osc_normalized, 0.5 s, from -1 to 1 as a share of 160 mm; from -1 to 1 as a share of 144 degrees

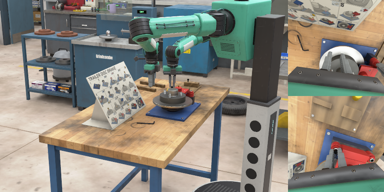R 431 93 109, -1 1 -100, -75 -67 0, 10. L 430 302 166, 0 0 -100, 24 -97 0, 24. Base. Camera -921 2082 806, 59 -75 -30, -78 -62 0

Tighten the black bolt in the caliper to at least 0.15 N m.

[0.000, 0.000, 0.000, 0.000, 0.001, -0.001, 0.54, 0.000, 0.000, 0.000, 0.000, 0.000, 0.000, 0.57, 0.000, 0.000, 0.000]
